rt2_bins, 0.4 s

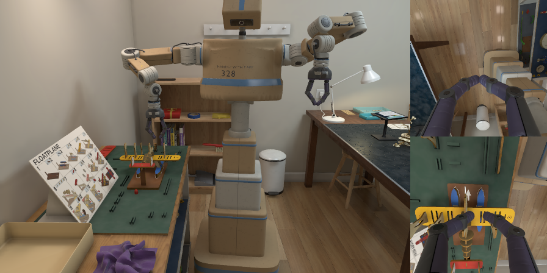R 230 -411 181, 0 4 -100, -9 99 4, 14, tips 0 -15 146, 0 15 147. L 347 321 392, 0 0 -100, 0 -100 0, 0, tips 0 9 145, 0 -5 146. Base. Camera 1678 14 667, -94 -12 -31, -12 99 -1

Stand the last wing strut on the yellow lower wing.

0 80 78 104 124 128 128 227 128 128 128 128 128 128 128 127 128 128 128 128 255 128 128 128 128 128 128 128 128 128
